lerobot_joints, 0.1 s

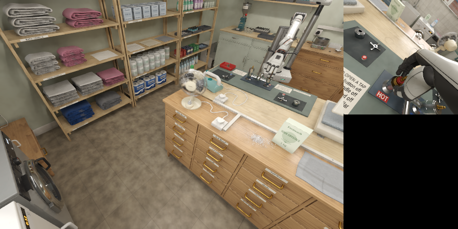R joints 12 -6 120 -14 34 -1, 576 -100 986, -1 -1 -100, 96 -27 -1, 36, tips 21 38 176, 34 95 178, 9 95 178, -14 57 94, -31 55 84. Torso joints 436. Base. Camera 2167 -426 1662, -69 -29 -66, -40 91 2
{"j1.pos": 12.1, "j2.pos": -5.9, "j3.pos": 120.3, "j4.pos": -14.2, "j5.pos": 33.9, "j6.pos": -1.3, "grip.pos": 26, "thumb_x.pos": 21.1, "thumb_y.pos": 37.9, "thumb_z.pos": 176.5, "index_x.pos": 33.6, "index_y.pos": 94.9, "index_z.pos": 177.8, "middle_x.pos": 9.0, "middle_y.pos": 94.8, "middle_z.pos": 177.8, "ring_x.pos": -13.9, "ring_y.pos": 56.7, "ring_z.pos": 93.7, "little_x.pos": -30.5, "little_y.pos": 55.2, "little_z.pos": 84.2, "t1.pos": 436.3, "forward.pos": 0.0, "left.pos": 0.0, "turn_left.pos": 0.0}

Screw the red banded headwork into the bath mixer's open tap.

{"j1.pos": 15.3, "j2.pos": -5.6, "j3.pos": 120.0, "j4.pos": 1.2, "j5.pos": 33.8, "j6.pos": -24.6, "grip.pos": 26, "thumb_x.pos": 21.0, "thumb_y.pos": 37.8, "thumb_z.pos": 176.3, "index_x.pos": 33.4, "index_y.pos": 95.5, "index_z.pos": 177.5, "middle_x.pos": 9.0, "middle_y.pos": 94.9, "middle_z.pos": 177.8, "ring_x.pos": -14.0, "ring_y.pos": 57.3, "ring_z.pos": 93.5, "little_x.pos": -29.6, "little_y.pos": 55.3, "little_z.pos": 84.1, "t1.pos": 436.3, "forward.pos": 0.0, "left.pos": -0.1, "turn_left.pos": 0.0}
